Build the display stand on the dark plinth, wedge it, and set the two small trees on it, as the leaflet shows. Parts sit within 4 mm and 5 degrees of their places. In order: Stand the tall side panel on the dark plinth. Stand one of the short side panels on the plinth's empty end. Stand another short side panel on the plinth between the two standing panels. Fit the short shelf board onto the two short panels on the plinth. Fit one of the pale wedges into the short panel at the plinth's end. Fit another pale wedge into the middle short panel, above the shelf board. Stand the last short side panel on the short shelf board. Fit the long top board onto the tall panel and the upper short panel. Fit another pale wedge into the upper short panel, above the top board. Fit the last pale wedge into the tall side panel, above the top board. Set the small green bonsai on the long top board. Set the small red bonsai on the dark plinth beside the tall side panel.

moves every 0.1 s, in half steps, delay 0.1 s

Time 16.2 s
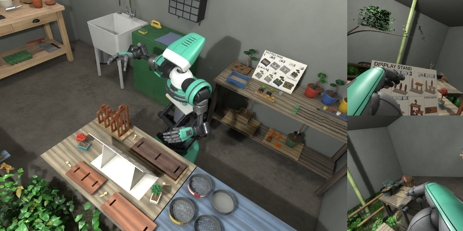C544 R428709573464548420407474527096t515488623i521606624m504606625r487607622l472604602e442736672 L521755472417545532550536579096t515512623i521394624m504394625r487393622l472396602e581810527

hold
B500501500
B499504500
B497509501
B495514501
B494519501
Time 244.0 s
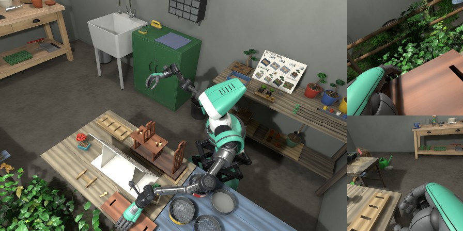C544 R483750576458572445418497558029t515525624i521569625m504569626r488570622l472572609e556782633 L466818371479596516560500580096t515527615i521381616m504381618r487380614l472385594e573785406

Lt500497502i500504503m500505503r500506504l500505504
L500500500t500496502i500504502m500505503r500506503l500505504
Lt500495503i500504503m500505503r500505503l500501500
Lt500495503i500505503m500505503r500506503l500499499
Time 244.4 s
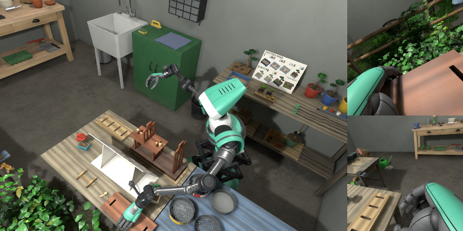C544 R483750576458572445418497558029t515525624i521569625m504569626r488570622l472572609e556782633 L466818371479596516560500580096t515523617i521386620m504387621r487388619l472390599e573785406

Lt501500500i500499500m499500500r500501500l500501500
Lt500491503i500504501m500502500r500503501l500504503
Lt500481505i500509502m500504500r500504501
Lt499475507i500513504m500507501l499503502
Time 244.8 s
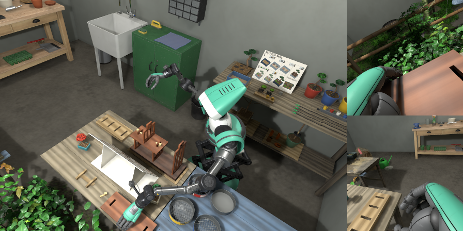C544 R483750576458572445418497558029t515525624i521569625m504569626r488570622l472572609e556782633 L466818371479596515560501580096t516522618i521387621m504389623r487389620l472392600e573785406

Lr501505501
Lt496478505i500513504m501508501l500504503
Ll500503502
Lt496477505r501504501
Lt495478505l500504503
Ll498500500
Lt496483504i500509503l496500500
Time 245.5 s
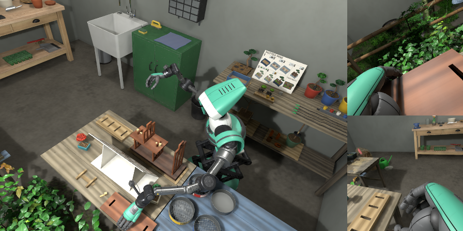C544 R483750576458572445418497558029t515525624i521569625m504569626r488570622l472572609e556782633 L467818371479596516560500580096t517519619i521388620m504389622r487389619l472392600e573785406

Ll495498499
Ll494498499
Ll495498498
Li500510503l498499499
hold
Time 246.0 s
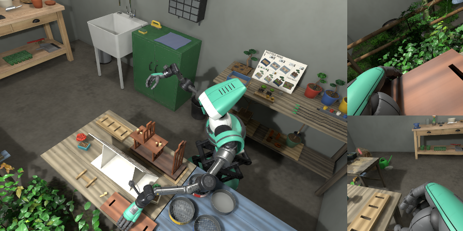C544 R483750576458572445418497558029t515525624i521569625m504569626r488570622l472572609e556782633 L467818371479596516560500580096t516519619i521388620m504389622r487389619l466390598e573785406

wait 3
L500486500
L498470499
L498458499
L502460501
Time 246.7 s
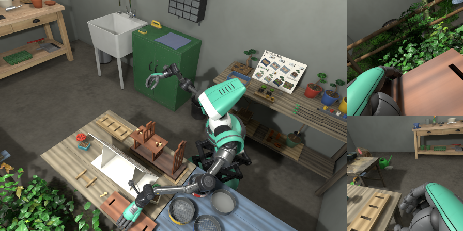C544 R483750576458572445418497558029t515525624i521569625m504569626r488570622l472572609e556782633 L466815371479596516560500580096t516519619i521388620m504389622r487389619l467390599e573784406

L503472499
L503486499
hold
hold
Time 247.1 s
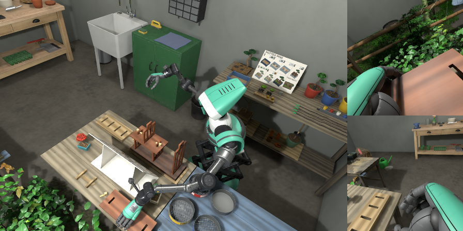C544 R483750576458572445418497558029t515525624i521569625m504569626r488570622l472572609e556782633 L466811371479596516560500580096t516519619i521388620m504389622r487389619l467390599e572782407

L503468503500502500500
L508436509
L511402512500504500500e498462499
L513390513498504499500e497450501
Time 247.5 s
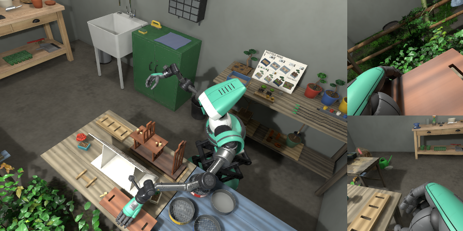C544 R483750576458572445418497558029t515525624i521569625m504569626r488570622l472572609e556782633 L467803372479596516561500580096t516519619i521388620m504389622r487389619l467390599e572780406

L511382516498506499500
L512380521500506500500
L510382527500506500500
L509382530500506500500
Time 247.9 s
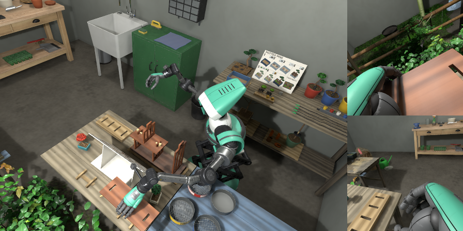C544 R483750576458572445418497558029t515525624i521569625m504569626r488570622l472572609e556782633 L470780375480596517564500577096t516519619i521388620m504389622r487389619l467390598e570770407

L506384538500508500500
L505386544500508500500
L501394555498508499500
L498402569498510499500
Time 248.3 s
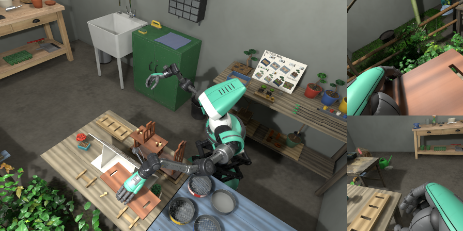C544 R483750576458572445418497558029t515525624i521569625m504569626r488570622l472572609e556782633 L470757383481597518568500574096t515519619i521388620m504389622r487389619l467390598e566758414

L497418585499510497500
L495432597500510500500
L496454608500512500500e492484518
L501468612500512500500e498500506
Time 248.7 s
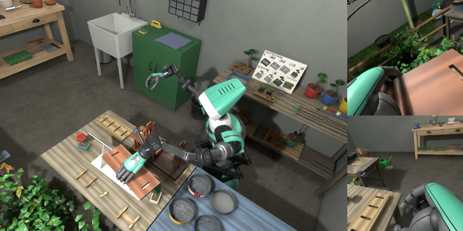C544 R483750576458572445418497558029t515525624i521569625m504569626r488570622l472572609e556782633 L469742401482597518573500569096t515519619i521388620m504389622r487389619l467390598e562748423

L512480605499510497500
L517484594501510498500
L519484576500508500500
L518486554500506500500
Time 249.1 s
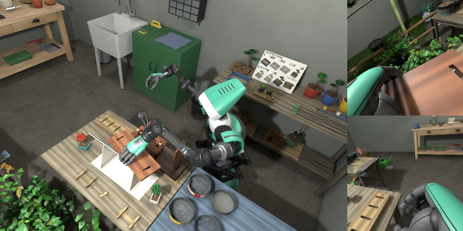C544 R483750576458572445418497558029t515525624i521569625m504569626r488570622l472572609e555782633 L471738422484597519578500563096t515519619i521388620m504389622r488389619l467390598e561749424

L514490528
hold
L502498501
hold
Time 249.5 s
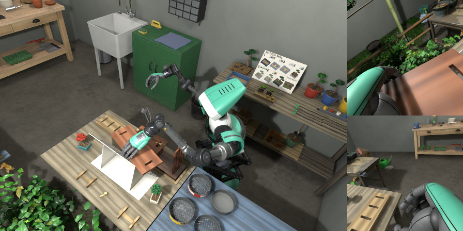C544 R483750576458572445418497558029t515525624i521569625m504569626r488570622l472572609e555782633 L473737427485597519579501562096t515519619i521388620m504389622r488389619l467390598e561749424

B500499501
B499495508
B497486521
B495475537
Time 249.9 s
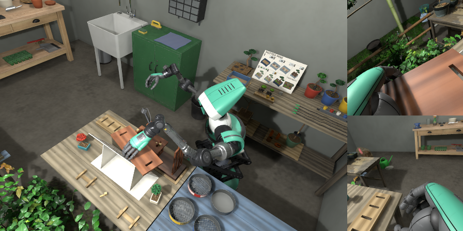C544 R482750575459572444418497557029t515525624i521569625m504569626r488570622l472572609e555782633 L475737426485597519578500563096t515519619i521388620m504389622r488389619l467390598e562749424

B493464551
B492456562
B491450570
B491447575
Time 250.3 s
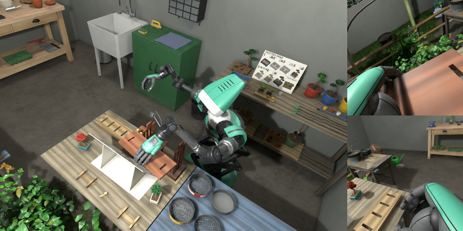C544 R476750568468572439410497544029t515525624i521569625m504569626r488570622l472572609e541782635 L491737419482597516568500574096t515519619i521388620m504389622r488389619l467390598e576749429

B491446577
B492448576
B492452570
B493458561
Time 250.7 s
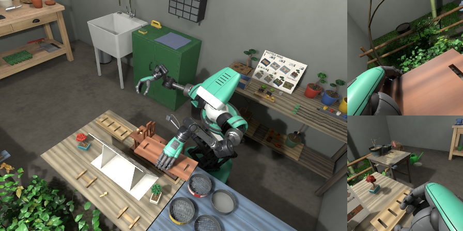C544 R469750556482572433403497523029t515525624i521569625m504569626r488570622l472572609e518782636 L516737414479597512550500586096t515519619i521388620m504389622r488389619l467390598e596749441

B493466549
B495476536
B497487520
hold
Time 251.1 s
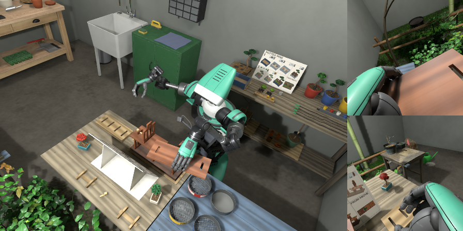C544 R466750548491572431401497511029t515525624i521569625m504569626r488570622l472572609e503782633 L531737413477597509539501592096t515519619i521388620m504389622r488389619l467390598e609749452

R501498496
hold
hold
hold
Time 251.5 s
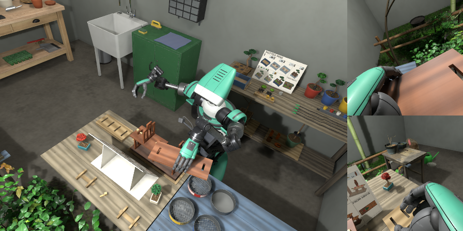C544 R466750547491572431401497510029t515525624i521569625m504569626r488570622l472572609e502782632 L532737412477597509538500592096t515519619i521388620m504389622r488389619l467390598e610749452

hold
hold
hold
L492498523500504500500
L484498549500506500500
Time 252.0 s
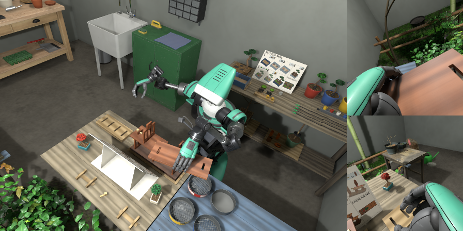C544 R466750547491572431401497510029t515525624i521569625m504569626r488570622l472572609e502782632 L531737413477597509539500592096t515519619i521388620m504389622r488389619l467390598e610749453

L473500575500510500500
L469500589500512500500
L466500596502514501500
L463500599503514499500
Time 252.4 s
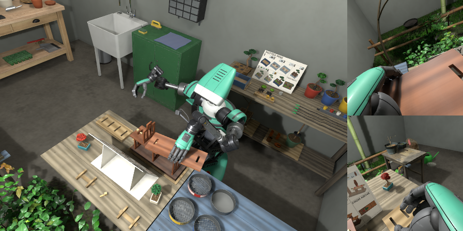C544 R466750547491572431401497510029t515525624i521569625m504569626r488570622l472572609e502782632 L526738428478597511545501589096t515519619i521388620m504389622r488389619l467390598e608751453

L463500599503514499500e474498515
L463500599500514500500e471496518
L466500598500514500500e473498518
L466502596502514501500e475490517
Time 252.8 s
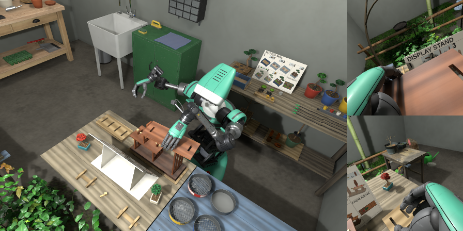C544 R466750547491572431401497510029t515525624i521569625m504569626r488570622l472572609e502782632 L518738448479597513554500584096t515519619i521388620m504389622r488389619l467390598e602752455

L469506587502512501500e482488515
L476510572502510501500e485494512
L484522547e488508504
L493530521e500516494
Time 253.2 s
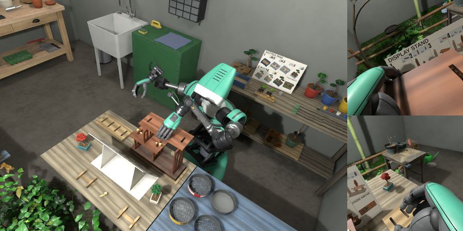C544 R466750547491572431401497510029t515525624i521569625m504569626r488570622l472572609e502782632 L512740465480597516560499580096t515519619i521388620m504389622r488389619l467390598e598750459

L499524504501502498500
hold
L502498501500500500500
hold
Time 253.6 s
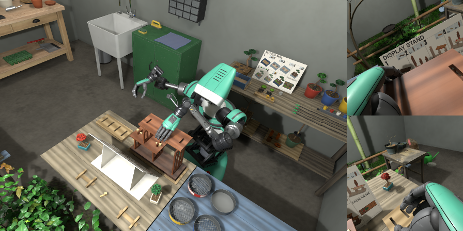C544 R466750547491572431401497510029t515525624i521569625m504569626r488570622l472572609e502782632 L511745466481597516561498579096t515519619i521388620m504389622r488389619l467390598e598753458

hold
L503502497
L504504495
L503504497
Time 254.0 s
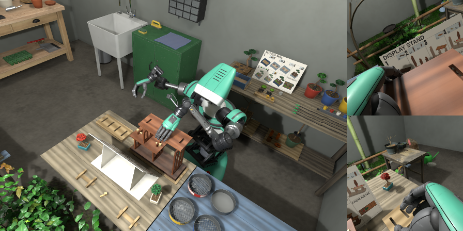C544 R466750547491572431401497510029t515525624i521569625m504569626r488570622l472572609e502782632 L511745466481597516561499580096t515519619i521388620m504389622r488389619l467390598e598753457

L502498501497502501500
hold
L502496501500500500500
hold
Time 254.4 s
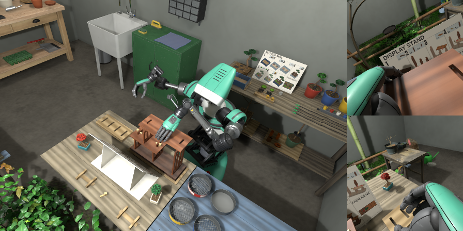C544 R466750547491572431401497510029t515525624i521569625m504569626r488570622l472572609e502782632 L511746465480597515561500579096t515519619i521388620m504389622r488389619l467390598e599754457

L499498502
L499498504
L499502504
L501506503
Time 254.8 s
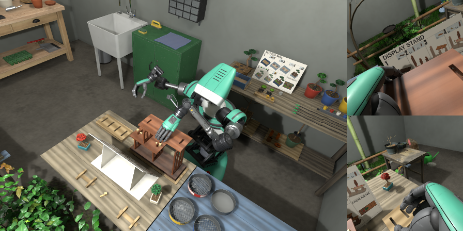C544 R466750547491572431401497510029t515525624i521569625m504569626r488570622l472572609e502782632 L511746466480597516561499579096t515519619i521388620m504389622r488389619l467390598e598754457

L502508501
L502506501
L502502501
hold
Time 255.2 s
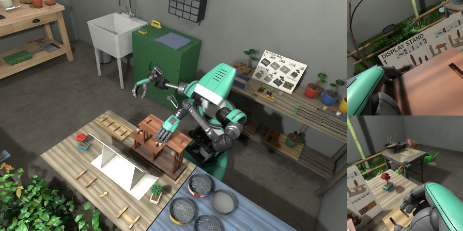C544 R466750547491572431401497510029t515525624i521569625m504569626r488570622l472572609e502782632 L511748466480597516561499579096t515519619i521388620m505389622r488389619l466390598e599755456

hold
L502494501
L503492499
L502490501l501500500
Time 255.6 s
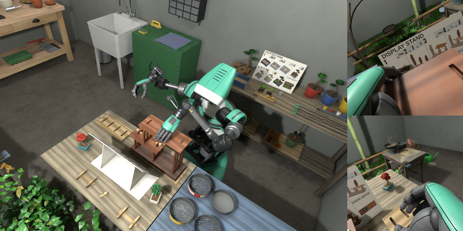C544 R466750547491572431401497510029t515525624i521569625m504569626r488570622l472572609e502782632 L511748466480597516561499579096t515519619i521388620m504389622r488389619l466390598e599755456

L502494501
hold
hold
hold
hold
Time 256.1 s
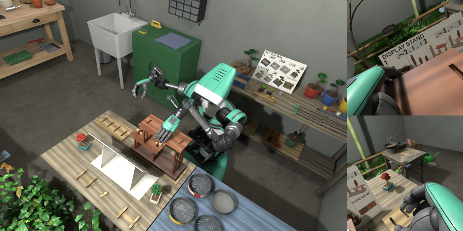C544 R466750547491572431401497510029t515525624i521569625m504569626r488570622l472572609e502782632 L511747466480597516561499579096t515519619i521388620m504389622r488389619l468390599e599755456

L499498502498500499500
hold
L501500503499500497500
L502500501
L502500501
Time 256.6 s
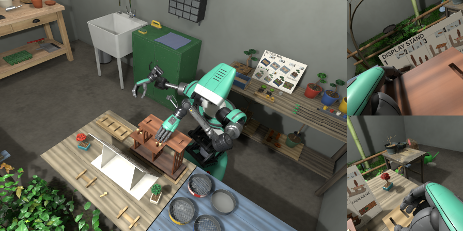C544 R466750547491572431401497510029t515525624i521569625m504569626r488570622l472572609e502782632 L511748466481597515561499579096t515519619i521388620m505389622r488389619l468390599e598755457

L502500501498500499500
hold
hold
hold
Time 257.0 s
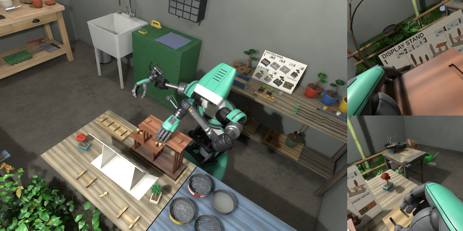C544 R466750547491572431401497510029t515525624i521569625m504569626r488570622l472572609e502782632 L511748466482597514561500579096t515519619i521388620m504389622r488389619l468390599e598755457

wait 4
L502500501
L502504501
L502508501
L502508501
L502504501
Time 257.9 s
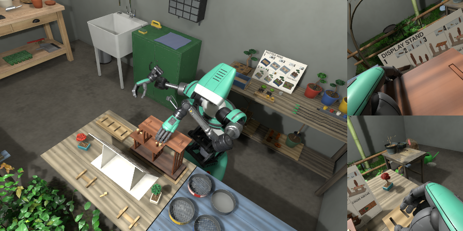C544 R466750547491572431401497510029t515525624i521569625m504569626r488570622l472572609e502782632 L511749466482597514561500579096t515519619i521388620m504389622r488389619l468390599e599756456

hold
hold
L502502501
L502506501
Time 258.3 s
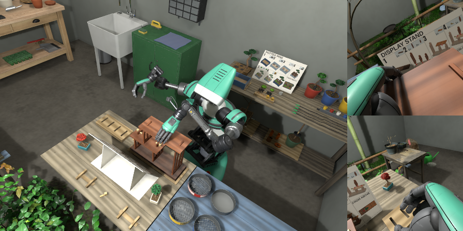C544 R466750547491572431401497510029t515525624i521569625m504569626r488570622l472572609e502782632 L511750466482597514561500579096t515519619i521388620m504389622r488389619l468390599e599756456

L501510503
L499508502
L499504502
L502500501
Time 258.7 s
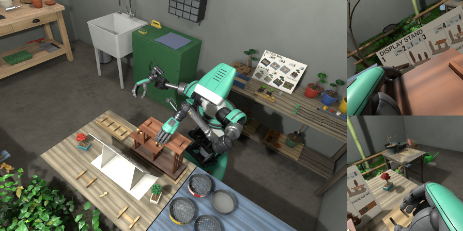C544 R466750547491572431401497510029t515525624i521569625m504569626r488570622l472572609e502782632 L511753466482597514561500579096t515519619i521388620m504389622r488389619l468390599e599758455

hold
hold
L502500501
L501504503
